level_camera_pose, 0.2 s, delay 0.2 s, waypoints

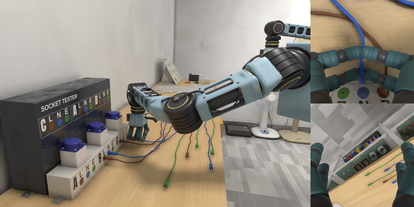R 559 147 1110, 0 100 0, -81 0 -59, 112, tips 19 -66 131, 19 66 131, -19 66 131, -19 -66 131. L -67 402 873, 1 100 0, -28 0 -96, 0, tips 19 5 108, 19 -7 109, -19 -11 108, -19 10 107. Base. Camera 416, 0 26 97, 100 0 0
R640537527500600500419500441112t500500500i500500500m500500500r500500500 L483601468501600500472500404000t500500500i500500500m500500500r500500500 B500500500

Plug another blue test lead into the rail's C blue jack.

R640537528500600500419500441112 L479600469501600499470500404000t500492493i500513489m500512491r500489491
